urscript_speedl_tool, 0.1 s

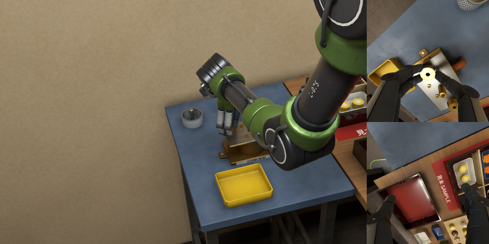R 401 770 1011, 0 100 0, 10 0 100, 126, tips 0 -75 146, 12 74 147, -12 74 147. L 38 866 1020, -1 100 -4, 47 4 88, 20, tips 0 21 144, 12 -17 146, -12 -16 146. Base. Camera 965, -7 63 77, 99 11 0

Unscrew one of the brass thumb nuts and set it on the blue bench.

speedl(in_tool([0.000, 0.000, 0.000, 0.00, 0.00, 0.00]), a=5) # right
rq_move(0) # right
set_thumb([0.000, 0.000, 0.000]) # right
set_index([0.000, 0.000, 0.000]) # right
set_middle([0.000, 0.000, 0.000]) # right
speedl(in_tool([0.000, 0.000, 0.000, -0.07, 0.00, -1.75]), a=5) # left
rq_move(244) # left
set_thumb([0.000, 0.028, 0.009]) # left
set_index([0.000, -0.020, 0.010]) # left
set_middle([0.000, 0.000, 0.000]) # left
set_base([0.000, 0.000, 0.00])
